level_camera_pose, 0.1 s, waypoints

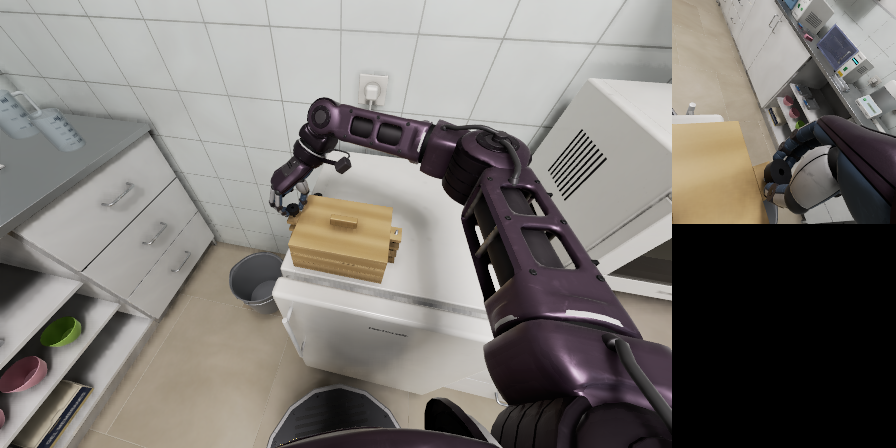R -95 390 375, 0 100 0, -91 0 -41, 21, tips 13 23 104, 20 57 105, 5 57 105, -9 36 47, -18 35 43. Base. Camera 512, 0 77 64, 100 0 0
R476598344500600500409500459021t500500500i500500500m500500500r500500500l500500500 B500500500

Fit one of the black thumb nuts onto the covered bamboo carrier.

R476600344500600500409500459007t501510498i499494498m500495498r500499500l501499501
